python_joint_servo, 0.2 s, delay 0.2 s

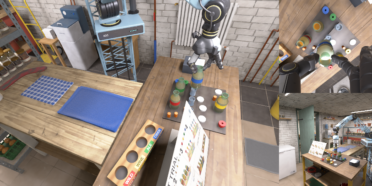R joints -13 42 25 84 -19 58 -52, 723 391 265, 0 0 -100, -8 100 0, 27, tips 0 -27 175, 30 102 174, 0 24 177, -30 102 174. Torso joints 647. Base. Camera 1252 -14 776, -67 10 -74, 24 97 -8
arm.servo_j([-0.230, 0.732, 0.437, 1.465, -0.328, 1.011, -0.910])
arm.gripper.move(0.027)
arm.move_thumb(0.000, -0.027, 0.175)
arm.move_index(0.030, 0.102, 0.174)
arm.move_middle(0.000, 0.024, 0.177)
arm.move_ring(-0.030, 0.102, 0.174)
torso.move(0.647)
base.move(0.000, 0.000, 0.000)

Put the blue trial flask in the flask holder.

arm.servo_j([-0.092, 0.691, 0.439, 1.487, -0.311, 1.034, -1.049])
arm.gripper.move(0.013)
arm.move_thumb(0.000, -0.010, 0.169)
arm.move_index(0.030, 0.108, 0.170)
arm.move_middle(0.000, -0.003, 0.167)
arm.move_ring(-0.030, 0.108, 0.169)
